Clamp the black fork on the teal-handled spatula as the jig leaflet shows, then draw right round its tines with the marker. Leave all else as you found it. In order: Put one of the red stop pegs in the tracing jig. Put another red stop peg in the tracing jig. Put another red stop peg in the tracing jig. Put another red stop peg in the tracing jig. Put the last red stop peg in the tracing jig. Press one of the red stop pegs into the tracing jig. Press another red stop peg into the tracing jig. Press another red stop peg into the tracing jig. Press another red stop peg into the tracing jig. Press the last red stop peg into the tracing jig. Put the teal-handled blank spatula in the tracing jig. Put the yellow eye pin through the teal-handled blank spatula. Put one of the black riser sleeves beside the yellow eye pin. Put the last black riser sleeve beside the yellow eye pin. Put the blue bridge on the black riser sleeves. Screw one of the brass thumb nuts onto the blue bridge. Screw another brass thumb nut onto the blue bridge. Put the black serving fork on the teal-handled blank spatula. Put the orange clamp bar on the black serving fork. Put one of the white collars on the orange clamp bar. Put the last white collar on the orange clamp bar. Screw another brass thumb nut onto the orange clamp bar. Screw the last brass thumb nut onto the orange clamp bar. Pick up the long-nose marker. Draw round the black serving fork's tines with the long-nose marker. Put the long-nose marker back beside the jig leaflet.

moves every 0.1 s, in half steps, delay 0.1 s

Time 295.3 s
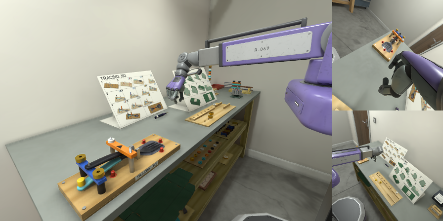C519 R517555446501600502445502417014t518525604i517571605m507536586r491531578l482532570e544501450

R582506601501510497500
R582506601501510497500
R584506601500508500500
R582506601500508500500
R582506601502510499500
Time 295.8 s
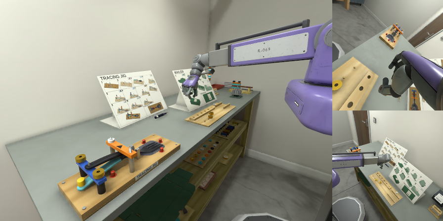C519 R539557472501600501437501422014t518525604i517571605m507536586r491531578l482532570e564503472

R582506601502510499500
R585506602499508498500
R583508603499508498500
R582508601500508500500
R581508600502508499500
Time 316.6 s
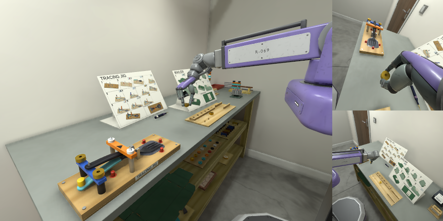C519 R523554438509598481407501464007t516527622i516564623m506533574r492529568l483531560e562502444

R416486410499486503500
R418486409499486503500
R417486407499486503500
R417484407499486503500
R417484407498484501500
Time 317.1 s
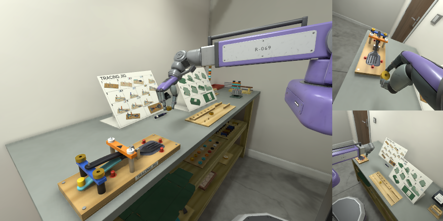C519 R500551414511598482412501452007t516527622i516564623m506533574r492529567l483531559e540500428

R417484406498484501500
R416484410499484503500
R415482411499484503500
R414484414498482501500
R409486413498482501500
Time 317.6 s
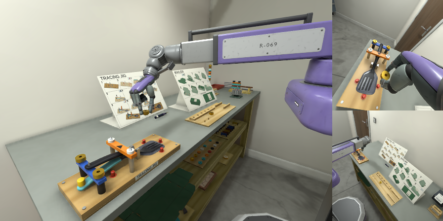C519 R477547390513598484421501439007t516527622i516564623m506533574r492529567l483531559e517496411

R406492417498482501500
R410502424499482503500
R420522439499484503500
R440540454498486501500
R467546475498490501500
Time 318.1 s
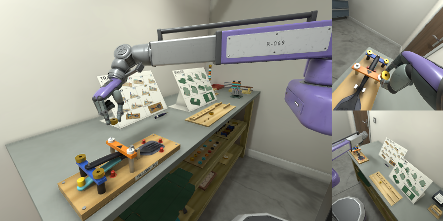C519 R454549370516598487432501427007t516527622i516564623m506533574r492529567l483531559e489497396

R488538492499494503500
R500522500
R503506501t500506498i500496499
Rt500505499m500500502r499500500l500500503
Rt500506499m500501503r500500501
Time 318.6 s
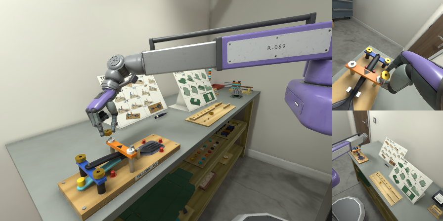C519 R451556368516598487435500424007t516527622i515564623m506533574r492529567l483531559e483504394

Rm500501503r500500502l500500504
Rm500501502
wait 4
R503496503
hold
hold
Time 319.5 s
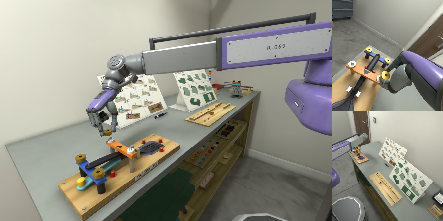C519 R451556368516598487435500424008t516526622i515564623m506534577r492529570l483531562e483504394

hold
R506500499
R511502500
R513502499498500501500
R511502500
R509504500
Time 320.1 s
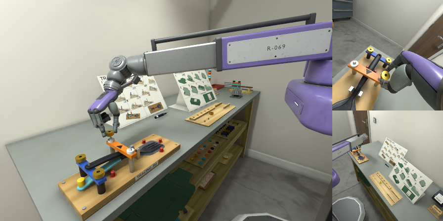C519 R453556368515598486435499424008t516526622i515564623m506534577r492529570l483531562e485505394

R504506500
R503508501
R503506501
R503502501
R503500501
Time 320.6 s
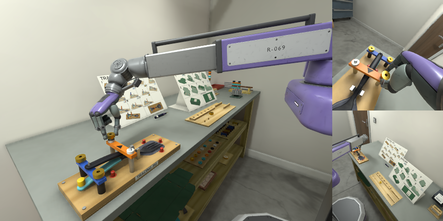C519 R453559368516598486435499424008t516527622i515565623m506534577r492529570l483531562e485507394

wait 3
R503498501t500503499i500498500r499500500
Rt500501500i500501500r500500499l500500499
Rt500499500r500500499l500500499
Rt500499500r501500500l501500500
Rt500499500i500501500l500500501
R503496501t500498500
Rt500495500i500506500r499500500l500500501
Rt500496500m500501504r499501504l500501504
R501498502t500499500m500501506r499500504l500501502
R503496516513500514500m500501506r500500504l500501502
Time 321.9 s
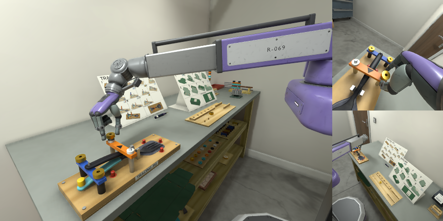C519 R453558368516598486435499424016t515522622i515571623m507534579r492530572l482531564e486507394

R506494534526500530500m500501505r500501503l500501502
R515494539523500527500m500501503r500502504l500501506
R522496536m500501503
R529498526503500503500i500495500
R538500512
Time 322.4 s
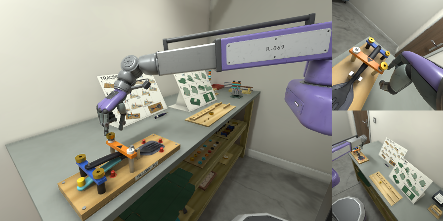C519 R455558376500600500435500424019t515523622i514577623m507536586r492531578l482532570e495505395

R540500491i502493499
R535500471
R517500464
R498498466i500502500
R482498473i499505501
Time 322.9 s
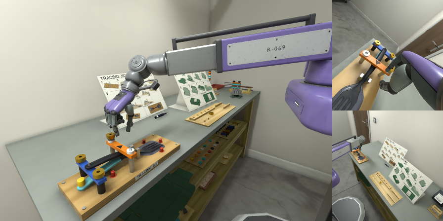C519 R462558372500600500435500424013t515523622i516565622m507536587r492532578l482532570e502505392

R470498482i499508502
R463498501i498510501
R463498521i497511501
R477500537
R495500539
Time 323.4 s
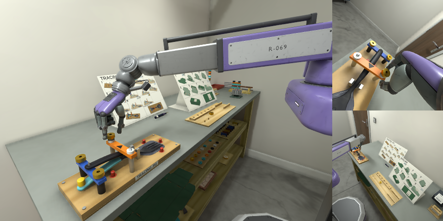C519 R454558370500600500435500424018t515523622i515577623m507536587r492532578l482532570e495505390

R515498533i499498500
R528498525i500496500
R537498510i500495500
R540498491i501493499
R535498469i501494499
